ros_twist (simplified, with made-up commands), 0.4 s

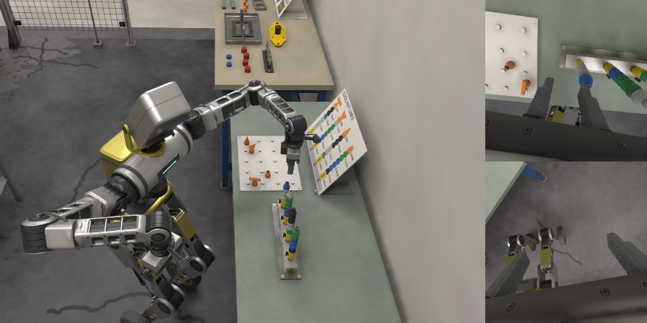R 335 -315 1094, 0 0 -100, 0 -100 0, 110. L 415 342 998, 1 0 -100, 45 -89 0, 36. Base. Camera 829 -810 2193, -34 63 -70, 86 50 3

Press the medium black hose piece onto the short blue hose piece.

right_twist: {linear: {x: 0.000, y: 0.000, z: 0.000}, angular: {x: 0.00, y: 0.00, z: 0.00}}
right_gripper: {position: 0.110}
left_twist: {linear: {x: -0.099, y: 0.198, z: -0.083}, angular: {x: 0.00, y: 0.01, z: 0.17}}
left_gripper: {position: 0.036}
cmd_vel: {linear: {x: 0.000, y: 0.000}, angular: {z: 0.000}}
